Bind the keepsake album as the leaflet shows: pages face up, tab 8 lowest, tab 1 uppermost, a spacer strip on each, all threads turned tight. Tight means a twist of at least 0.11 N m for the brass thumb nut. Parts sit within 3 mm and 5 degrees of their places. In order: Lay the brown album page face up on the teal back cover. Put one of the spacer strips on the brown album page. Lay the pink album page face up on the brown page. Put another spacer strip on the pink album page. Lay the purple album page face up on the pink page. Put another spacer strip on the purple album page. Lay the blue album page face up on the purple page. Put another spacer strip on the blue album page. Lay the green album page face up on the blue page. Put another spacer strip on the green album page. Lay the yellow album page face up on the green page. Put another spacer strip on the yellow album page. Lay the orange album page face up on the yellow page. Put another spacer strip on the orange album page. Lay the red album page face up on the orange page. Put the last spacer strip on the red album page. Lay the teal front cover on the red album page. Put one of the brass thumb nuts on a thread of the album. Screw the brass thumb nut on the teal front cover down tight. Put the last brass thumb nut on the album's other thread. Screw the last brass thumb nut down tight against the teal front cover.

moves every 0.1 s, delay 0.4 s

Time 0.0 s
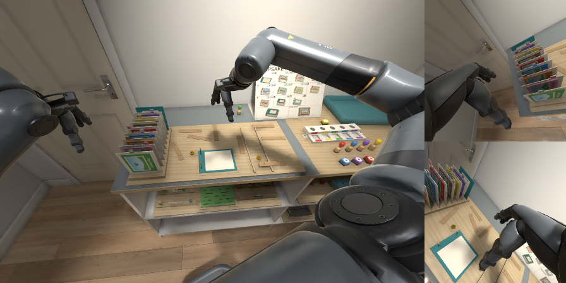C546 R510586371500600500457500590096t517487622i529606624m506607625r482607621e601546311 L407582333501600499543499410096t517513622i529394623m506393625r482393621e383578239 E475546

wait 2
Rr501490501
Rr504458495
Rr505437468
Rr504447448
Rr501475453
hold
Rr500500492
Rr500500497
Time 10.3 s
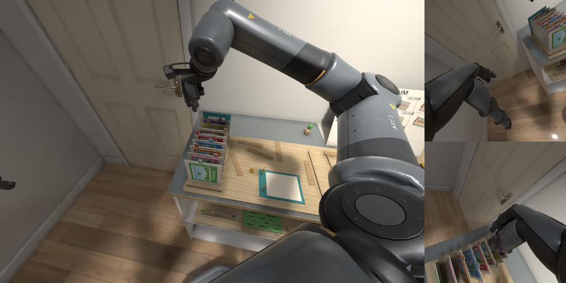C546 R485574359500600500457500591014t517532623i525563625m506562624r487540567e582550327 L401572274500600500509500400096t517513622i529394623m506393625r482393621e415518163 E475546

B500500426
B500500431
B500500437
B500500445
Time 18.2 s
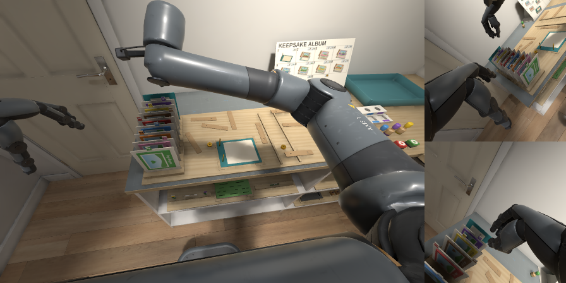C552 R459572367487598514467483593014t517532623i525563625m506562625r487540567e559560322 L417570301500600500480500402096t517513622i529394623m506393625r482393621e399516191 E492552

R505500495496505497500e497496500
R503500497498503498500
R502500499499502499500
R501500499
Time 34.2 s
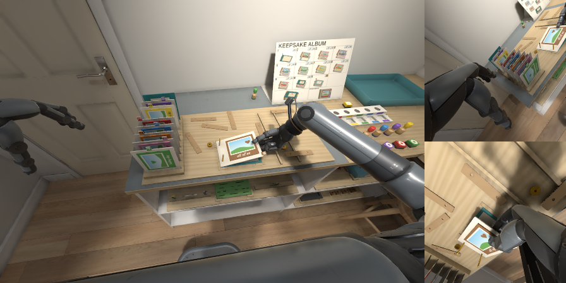C552 R545631350406532490531595508010t517533623i525561625m506560624r487542558e618586267 L417570301500600500480500402096t517513622i529394623m506393625r482393621e399516191 E492552

R501501500500500492500
R501502500500499488500
R503501500500499485500
R506501501500499484500
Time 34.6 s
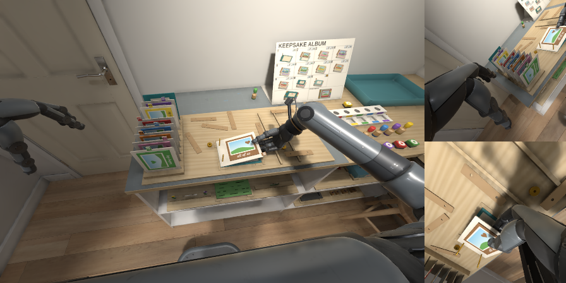C552 R545631350406533490533594508014t517531624i525563625m506562625r487540565e618585268 L417570301500600500480500402096t517513622i529394623m506393625r482393621e399516191 E492552

R510500502500500486500
R513500502500500488500
R515497502501500489500
R515493502501500488500
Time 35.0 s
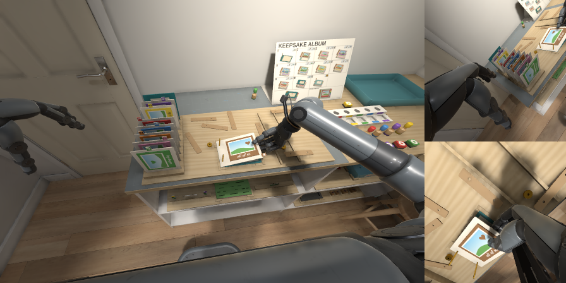C552 R546632350414550489549587508014t517531624i525562625m506562625r487540566e618582271 L417570301500600500480500402096t517513622i529394623m506393625r482393621e399516191 E492552

R513487502502499487500
R511481503503498485500
R511479506503494484500
R513480511504489484500
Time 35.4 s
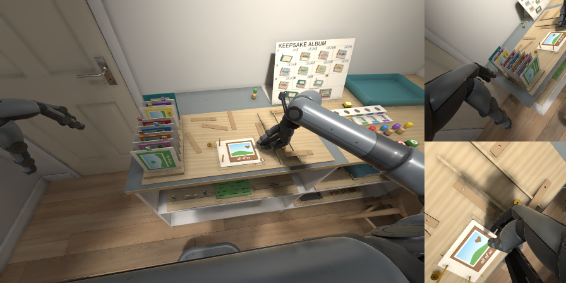C552 R553631351426567489566574509014t517532624i525562625m506562625r487540566e619577274 L417570301500600500480500402096t517513622i529394623m506393625r482393621e399516191 E492552

R517484517505483485500
R521487521506477485500
R522489523506474486500
R523492524507473487500
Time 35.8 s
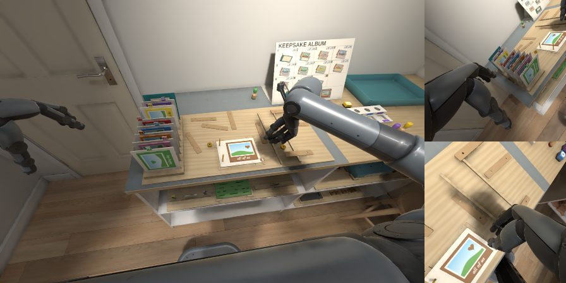C552 R558624353442581489579559517014t517532624i525562625m506562625r487540566e619573278 L417570301500600500480500402096t517513622i529394623m506393625r482393621e399516191 E492552

R523496524509473489500
R524499523510472491500
R525502522511472493500e509487487
R525503522512472494500
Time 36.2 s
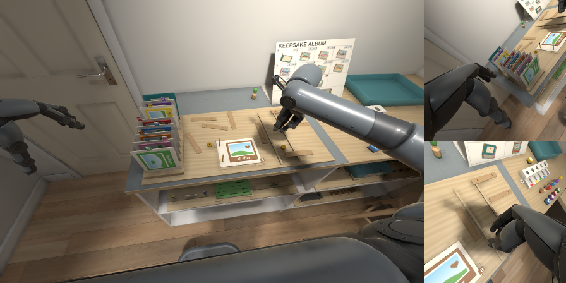C552 R568619362467592481578539549014t517531624i525562625m506562625r487540566e617569282 L417570301500600500480500402096t517513622i529394623m506393625r482393621e399516191 E492552

R525504522512472494500
R524505522511472494500
R525507523510474495500
R526512523507477497500
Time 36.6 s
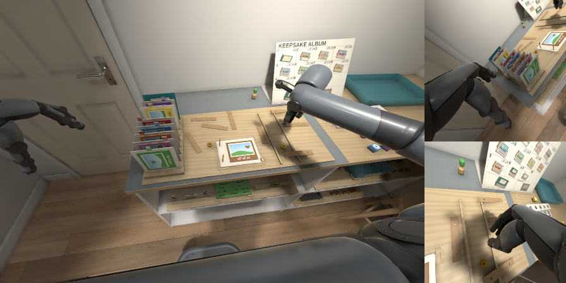C552 R581619374489599487550517585014t517532624i525562625m506562625r487540566e620563279 L417570301500600500480500402096t517513622i529394623m506393625r482393621e399516191 E492552

R526516523505481499500
R524519522503484501500
R520518518501488501500
R514513513501492501500
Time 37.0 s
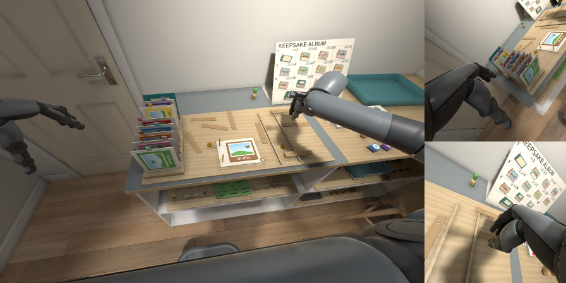C552 R590622383500600497518503598014t517532624i525562625m506562625r487540566e622562276 L417570301500600500480500402096t517513622i529394623m506393625r482393621e399516191 E492552

R507506508501496501500
R503503502
R501500500500500500500
hold
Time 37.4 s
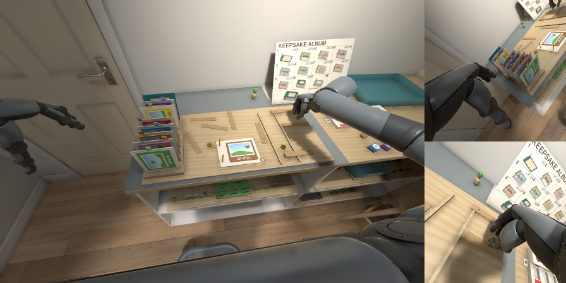C552 R600629391500600500496500600014t517532624i525562625m506562625r487540566e620566279 L417570301500600500480500402096t517513622i529394623m506393625r482393621e399516191 E492552

hold
hold
R500503498t500498500i500501500m500502500
R500507496
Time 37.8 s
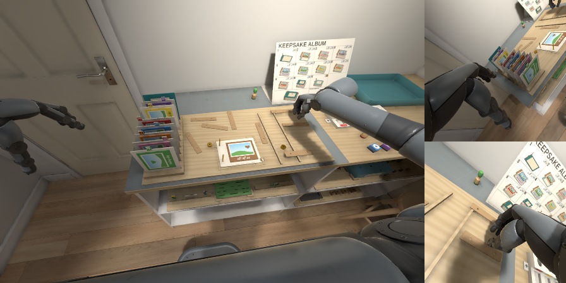C552 R601630393500600500494500600014t517532624i525562625m506562625r487540566e619567280 L417570301500600500480500402096t517513622i529394623m506393625r482393621e399516191 E492552

R501511493
R502514492
R502514493
R500513496
R500511498
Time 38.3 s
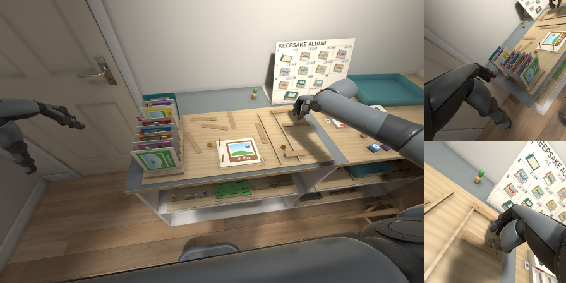C552 R601632392500600500494500600016t517530624i525563625m506563625r487540566e619567280 L417570301500600500480500402096t517513622i529394623m506393625r482393621e399516191 E492552

R500508500
R500505500
R500503500
hold
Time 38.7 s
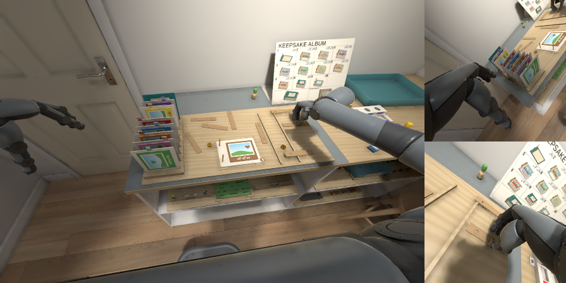C552 R602638389500600500494500600017t517530624i525563625m506564625r487540566e620569278 L417570301500600500480500402096t517513622i529394623m506393625r482393621e399516191 E492552

hold
hold
Rt500507500i499494500m500495500
hold
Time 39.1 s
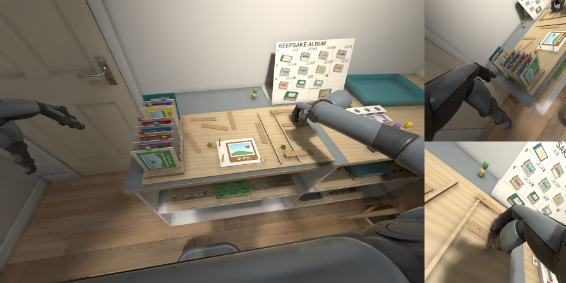C552 R602640389500600500494500600017t517530624i525563625m506564625r487540566e619570278 L417570301500600500480500402096t517513622i529394623m506393625r482393621e399516191 E492552

Ri499493500m500495500
Rt500508499i500498499m500499500
Rt500508499
Rt500505499
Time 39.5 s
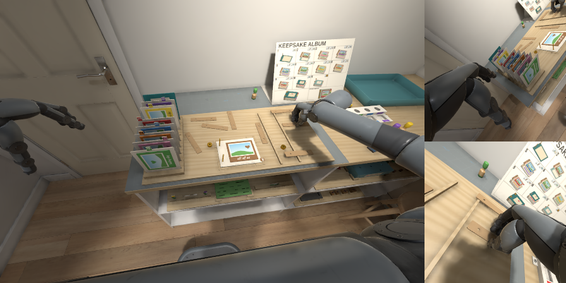C552 R602640389500600500494500600016t517530624i525563625m506563625r487540566e619570278 L417570301500600500480500402096t517513622i529394623m506393625r482393621e399516191 E492552

Rt501505498i500496499m500497499
Rt501509497i499494499m500494498r500500498
Rt502512496i499493499m500493498r500500497
Rm500494497
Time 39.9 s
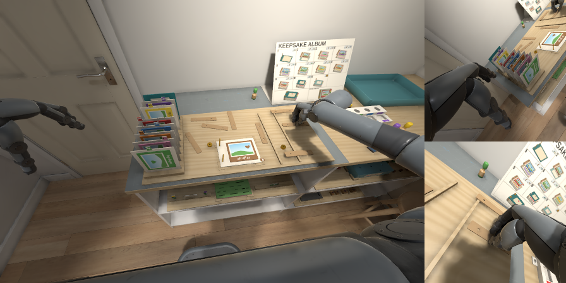C552 R602640389500600500494500600007t516536624i524558624m506561625r487540566e619570279 L417570301500600500480500402096t517513622i529394623m506393625r482393621e399516192 E492552

Rr500500497
Rm500494497r500500497
R500502500
R500499499r500500497
R500495499
R500490500
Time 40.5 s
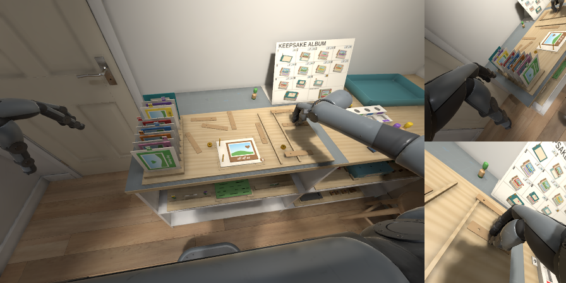C552 R602640389500600501494499600006t516535624i524556625m506560625r487540563e619570278 L417570301500600500480500402096t517513622i529394623m506393625r482393621e399516191 E492552

R500489500r500501498
R500490500
R500494500
Rr500501499
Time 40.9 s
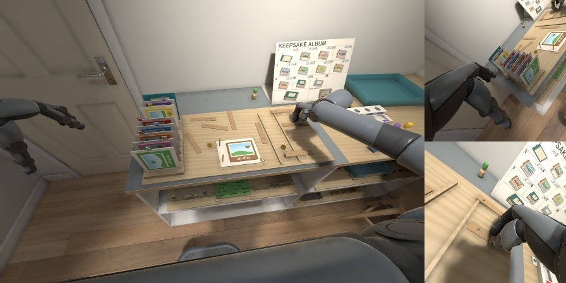C552 R602639389500600500494500600006t516535624i524556625m506560625r487540560e620569278 L417570301500600500480500402096t517513622i529394623m506393625r482393621e399516191 E492552

hold
hold
R493495497500496500500e502492499
R485490492500491500500
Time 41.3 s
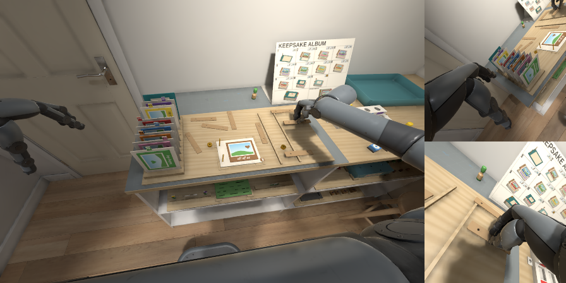C552 R602635389500600500494500600006t516535624i524556625m506560625r487541558e620568278 L417570301500600500480500402096t517513622i529394623m506393625r482393621e399516191 E492552

R475484486500484500500
R466480482500478500500
R460476479499474500500
R457476477499472501500
R454481477499471501500
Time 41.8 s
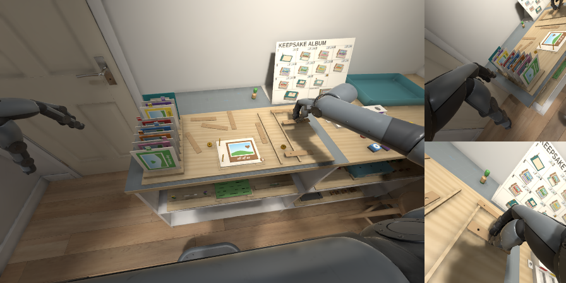C552 R599633387500600500488500599006t516535624i524556625m506560625r487542557e621564277 L417570301500600500480500402096t517513622i529394623m506393625r482393621e399516191 E492552

R453488476499470501500
R452495475499468501500
R451500474499467501500
R450502474499467500500
